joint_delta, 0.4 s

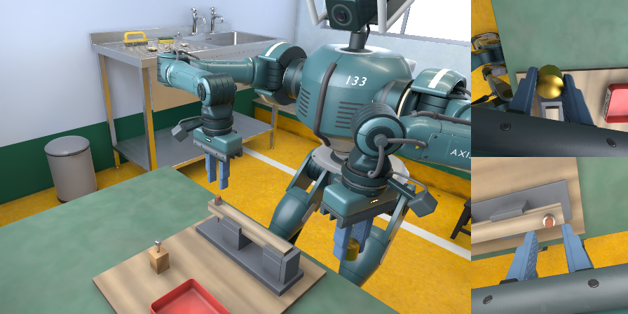R joints 95 30 -87 106 -84 93 -103, 418 -78 163, 0 1 -100, -1 -100 -1, 30. L joints 99 58 -88 112 98 -97 129, 417 249 182, 0 0 -100, 96 -28 0, 29. Torso joints 246. Base. Camera 851 422 563, -62 -64 -46, -72 69 2

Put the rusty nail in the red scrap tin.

R468501479508463472503493 L500499500500500500501471 B500500500
